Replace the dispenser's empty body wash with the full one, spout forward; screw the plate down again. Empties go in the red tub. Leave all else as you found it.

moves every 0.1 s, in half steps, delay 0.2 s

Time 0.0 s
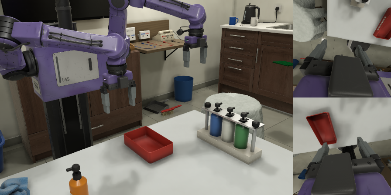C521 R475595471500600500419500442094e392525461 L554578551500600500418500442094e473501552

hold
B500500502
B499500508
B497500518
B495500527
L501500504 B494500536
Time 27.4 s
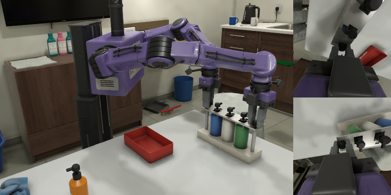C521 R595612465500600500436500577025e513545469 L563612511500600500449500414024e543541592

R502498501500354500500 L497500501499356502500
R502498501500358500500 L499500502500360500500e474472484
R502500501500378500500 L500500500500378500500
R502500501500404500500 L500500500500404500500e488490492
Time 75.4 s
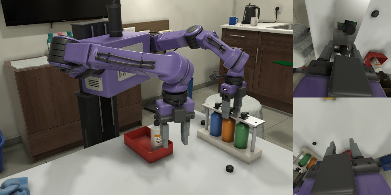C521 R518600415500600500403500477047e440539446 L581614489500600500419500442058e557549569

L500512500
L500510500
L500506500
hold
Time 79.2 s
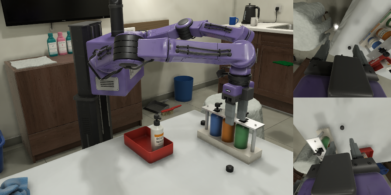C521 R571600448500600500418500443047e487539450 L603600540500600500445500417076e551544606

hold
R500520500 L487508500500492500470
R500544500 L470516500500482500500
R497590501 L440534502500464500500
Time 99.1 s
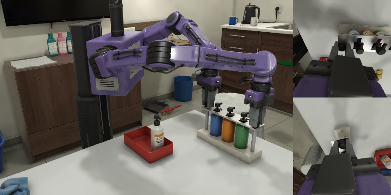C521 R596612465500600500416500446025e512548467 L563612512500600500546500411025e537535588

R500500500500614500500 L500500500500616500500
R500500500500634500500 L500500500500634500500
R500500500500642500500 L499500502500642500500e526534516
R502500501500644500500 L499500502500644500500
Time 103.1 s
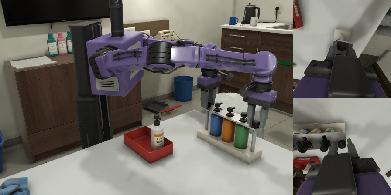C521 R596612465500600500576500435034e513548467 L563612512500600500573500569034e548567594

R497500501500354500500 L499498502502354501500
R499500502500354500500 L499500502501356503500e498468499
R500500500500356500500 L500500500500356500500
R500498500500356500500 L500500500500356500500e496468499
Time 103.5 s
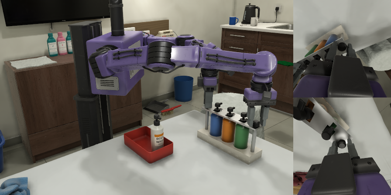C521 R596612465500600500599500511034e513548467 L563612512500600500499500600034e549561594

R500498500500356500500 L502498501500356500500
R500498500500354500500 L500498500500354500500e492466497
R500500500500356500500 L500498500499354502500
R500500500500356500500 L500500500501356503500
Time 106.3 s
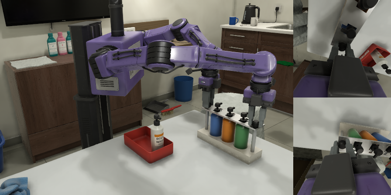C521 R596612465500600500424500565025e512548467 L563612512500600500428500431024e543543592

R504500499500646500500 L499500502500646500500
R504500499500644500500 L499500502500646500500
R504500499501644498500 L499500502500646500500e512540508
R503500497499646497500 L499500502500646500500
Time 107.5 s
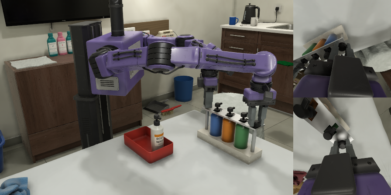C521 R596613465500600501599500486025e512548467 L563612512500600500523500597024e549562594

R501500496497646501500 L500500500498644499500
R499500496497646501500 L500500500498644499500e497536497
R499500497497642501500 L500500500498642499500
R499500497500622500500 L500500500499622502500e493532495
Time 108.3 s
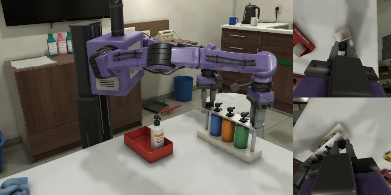C521 R596613465500600500501500400025e513549467 L563612512500600500600500492024e547572593

hold
hold
R498500499500476500510 L500500500499478502510
R498500499500450500500 L500500500499452502500
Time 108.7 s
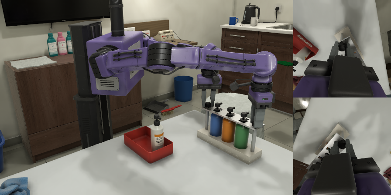C521 R596613465500600500496500400025e513549467 L563612512500600500599500487024e547572593

R498500499500412500500 L500498500500414500500e504482506
R500500500500384500500 L499498502500386500500
R500500500500366500500 L499498502500366500500e506472506
R500498500500358500500 L499500502500358500500
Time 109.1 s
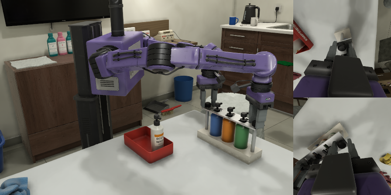C521 R596613465500600500527500404035e512549467 L563612511500600500599500517034e548570593

R500498500500356500500 L500500500500356500500e504470501
R500500500500356500500 L500500500500356500500
R500500500500356500500 L500498500499356502500e501470503
R500500500500356500500e501492504 L502498501500356500500
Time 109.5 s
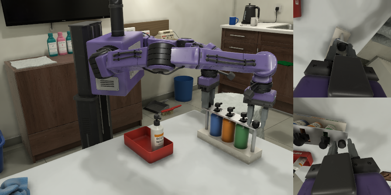C521 R596613465500600500587500451035e512549467 L563612512500600500557500582034e549565594

R500498500500356500500 L500500500501356503500e497470501
R500498500500354500500 L500498500502356501500
R499500502500354500500 L500500500502356501500e494468498
R500500500500356500500 L500500500500356500500
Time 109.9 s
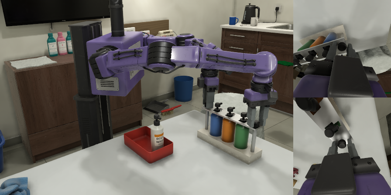C521 R596613465500600500595500530035e513548467 L563612512500600500479500598034e549560595

R500500500500356500500 L500500500500354500500
R500500500500356500500 L500498500500354500500e492464499
R500500500500356500500 L500498500500356500500
R500500500500356500500 L500498500499356502500
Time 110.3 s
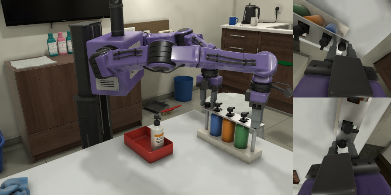C521 R596613465499600500533500594035e513548468 L563613512500600500409500542034e547552594

R500498500500356500500 L500500500499356502500e487464493
R500498500500354500500 L499500502499356502500
R500498500502354501500 L499500502500356500500e486468491
R500500500502354501500 L500498500502356501500
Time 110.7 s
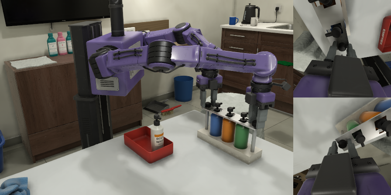C521 R596613465500600499463500593035e513548468 L563613511500600500404500472034e546547593

R500500500502356501500 L500498500502356501500
R500500500500356500500 L500498500500356500500e479466488
R500500500500356500500 L500500500500356500500
R499500502500358500500 L500500500500358500500
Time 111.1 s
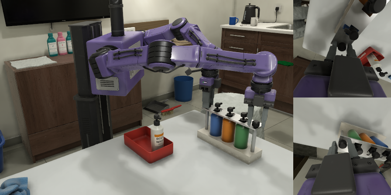C521 R596613465500600500407500536035e513548468 L563612512500600500454500411034e543542591

R499500502500378500500 L502500501500378500500e479476488
R500500500500404500465 L500498500500404500466
R498498499500438500500 L500498500500438500500
R500498500500470500500 L500500500500470500500
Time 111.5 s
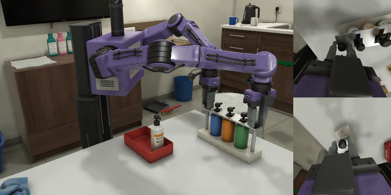C521 R596613465500600500410500457029e513548467 L563612512500600500534500406025e538536589

R500498500500508500500 L500500500500508500500
R500498500500542500500 L500500500500544500500
R500498500500580500500 L498500499500584500500e519520513
R500500500500610500500 L498500499500614500500
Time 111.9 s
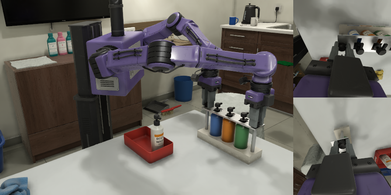C521 R596613465500600500412500452025e513548467 L563612512500600500539500408025e538536589

R500500500500628500500 L498500499500634500500
R500500500500636500500 L497500501499642502500e526534516
R502500501500640500500 L497500501499644502500
R502500501500640500500 L497500501499644502500e524538515
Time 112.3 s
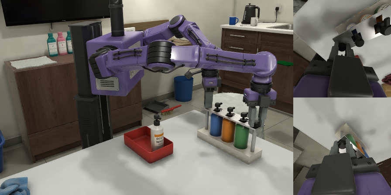C521 R596613465500600500400500506025e512548467 L563612512501600500481500402025e541539590

R502500501500640500500 L499500502500646500500
R502500501500640500500 L499500502500646500500e519540511
R503500499500640500500 L499500502500646500500
R503498499500640500500 L499500502500646500500e516540510
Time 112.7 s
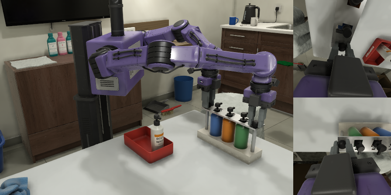C521 R596613465500600500434500575025e512548467 L563613511501600500416500446025e544544592

R503498499500640500500 L499500502500646500500
R503500499498640499500 L499500502500646500500e513540507
R503500499498640499500 L501500503500644500500
R503500499498640499500 L501500503500644500500e509540505
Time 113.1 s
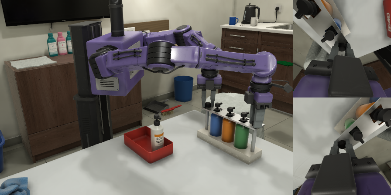C521 R595613465500600500507500600025e512548467 L563613511500600500403500525025e547550594

R503500497498640499500 L501500503500644500500
R503500497498640499500 L501500503500646500500e505538504
R503500497498640499500 L501500503500646500500
R503500497498640499500 L501500503500644500500e503540499
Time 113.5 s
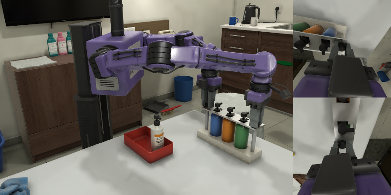C521 R596613465500600500575500566025e512548467 L563613511500600500452500588025e548556594

R501498496498640499500 L502500501498644499500
R501498496499640502500e499500502 L502500501498644499500e500540500
R501498496499640502500 L502500501498644499500
R501500496499640502500 L502500501498644499500e498538499
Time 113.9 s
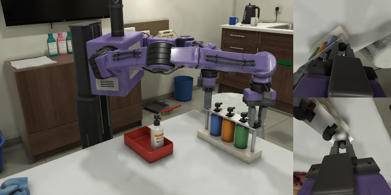C521 R596613465500600500600500493025e512548467 L563613512500600500531500595025e549562594

R501500498499640502500 L502500501498646499500
R501500498500640500500 L500500500500646500500e494534498
R501500498500642500500 L500500500500648500500
R501500498500638500500 L500500500500644500500e491534495
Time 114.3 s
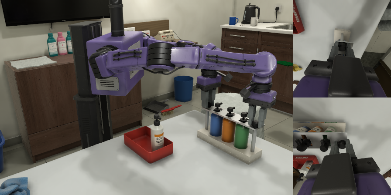C521 R596613465500600500566500425025e512549467 L563613512500600500590500543025e548568594

R501500498500622500500 L500500500500624500500
R501500498500596500500 L500500500500598500500
R501500498500562500500 L500500500500564500500
hold
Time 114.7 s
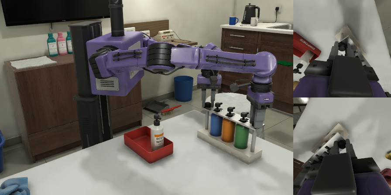C521 R596613465500600500500500400025e512549467 L563613512500600500595500470025e547573593

hold
hold
hold
R500500500500504500513 L498500499500502500512
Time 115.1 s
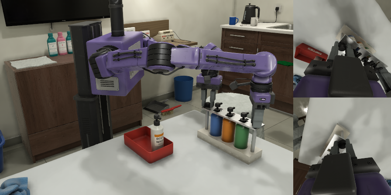C521 R596613465500600500481500402024e512549467 L563613512500600500588500452025e547574593

hold
hold
hold
hold
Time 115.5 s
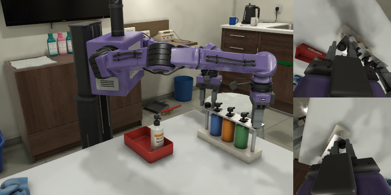C521 R596613465500600500481500402024e512549467 L563613512500600500587500451037e547574593

hold
R500496500 L500498500
R500480500 L499484502
R500460500 L501464503e500486494
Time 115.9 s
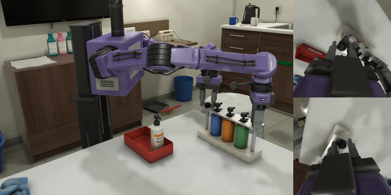C521 R596613465500600500480500402037e512549467 L563613511500600500587500451037e547574592

R494432498500498500500 L502434505500498500500
R485410495500494500500 L503412514500494500500
R453412477500478500500 L509412546500480500500
R417426460500462500540 L517426583500462500540
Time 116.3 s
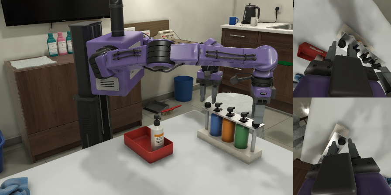C521 R596606465500600500480500402037e512547467 L563606512500600500587500451037e547572592

R384446444500448500540 L527444616500446500540e551460614
R373458440499442502539 L528458629502440501540e545464629
R391470448499448502500 L524470612501448503500e532472607
R418482462499460502500e422484462 L517480584501462503500
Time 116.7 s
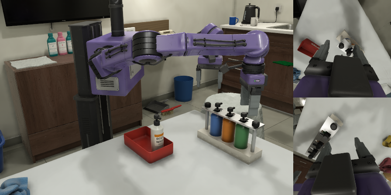C521 R583594458501600500501500400091e501539459 L566594525501600499596499471091e553563602

R452492479e455490482 L510490550501478503500
Re479492493
hold
hold
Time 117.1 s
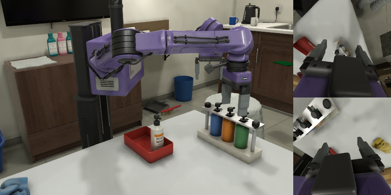C521 R570591452501600500522499402094e486536450 L569591538500600499600500491094e557559618

hold
hold
hold
hold
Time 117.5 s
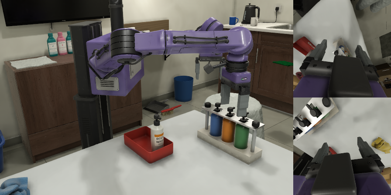C521 R569591452500600500522500403094e485535450 L569591539500600500600500492094e557559619

hold
hold
hold
hold
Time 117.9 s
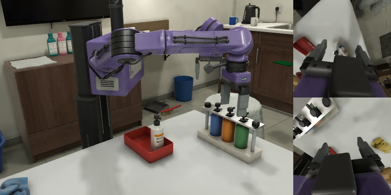C521 R569591452500600500522500403094e485535450 L569591539500600500600500492094e557559619

done
